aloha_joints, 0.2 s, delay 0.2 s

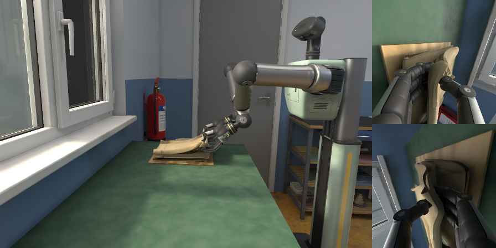R joints 101 13 -128 120 -72 -61 22, 572 -95 886, 82 -1 -57, -57 0 -82, 4, tips 0 -8 141, 23 6 144, 0 14 146, -23 7 144. L joints 97 17 -123 119 -74 -63 16, 572 90 884, 82 0 -57, 57 -1 82, 7, tips 0 10 142, 23 -7 144, 0 -14 146, -23 -9 144. Torso joints 702. Base. Camera 562 1362 1227, 8 -98 -18, -100 -8 1
[1.686, 0.295, -2.145, 2.077, -1.283, -1.100, 0.288, 0.05, 0.000, 0.010, 0.142, 0.023, -0.007, 0.144, 0.000, -0.014, 0.146, -0.023, -0.009, 0.144, 1.760, 0.235, -2.234, 2.088, -1.253, -1.057, 0.378, 0.03, 0.000, -0.008, 0.141, 0.023, 0.006, 0.144, 0.000, 0.014, 0.146, -0.023, 0.007, 0.144, 0.702, 0.000, 0.000, 0.000]

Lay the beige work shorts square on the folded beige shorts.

[1.675, 0.292, -2.151, 2.082, -1.302, -1.114, 0.309, 0.00, 0.000, -0.011, 0.129, 0.023, 0.002, 0.140, 0.000, 0.003, 0.140, -0.023, 0.002, 0.140, 1.745, 0.232, -2.238, 2.090, -1.262, -1.077, 0.397, 0.00, 0.000, 0.012, 0.129, 0.023, -0.003, 0.140, 0.000, -0.003, 0.140, -0.023, -0.003, 0.140, 0.702, 0.000, 0.000, 0.000]
